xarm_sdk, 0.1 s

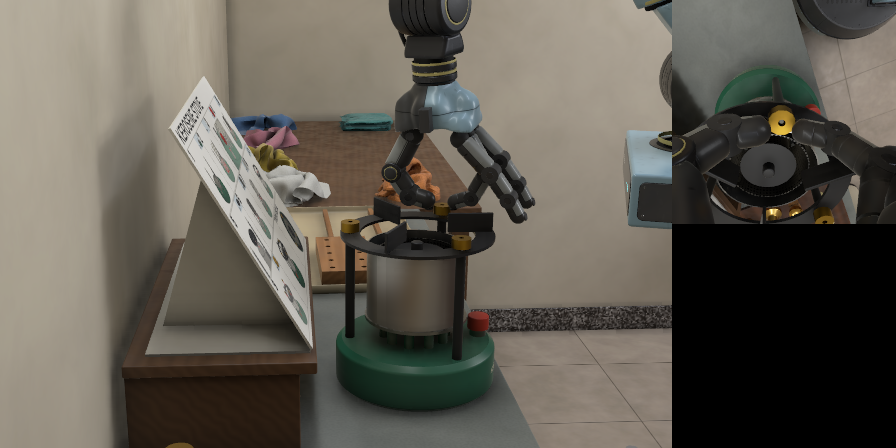R 427 360 1025, -8 -6 -99, -99 10 8, 17, tips 0 -23 158, 30 110 168, 0 17 160, -30 109 169. Base. Camera 241 1598 1369, 25 -92 -29, -96 -27 0
arm.set_servo_cartesian([427.3, 359.6, 1024.6, 175.5, -4.0, -95.3])
arm.set_gripper_position(96)
arm.move_thumb(0.0, -23.4, 158.1)
arm.move_index(30.3, 109.7, 168.1)
arm.move_middle(0.0, 17.0, 160.4)
arm.move_ring(-30.3, 109.2, 168.5)
base.move(0.0, 0.0, 0.0)

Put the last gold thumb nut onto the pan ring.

arm.set_servo_cartesian([428.2, 359.1, 1023.4, 175.6, -4.0, -95.3])
arm.set_gripper_position(93)
arm.move_thumb(0.0, -23.9, 157.6)
arm.move_index(30.3, 109.4, 168.4)
arm.move_ring(-30.3, 110.2, 168.5)
base.move(0.2, 0.0, 0.0)
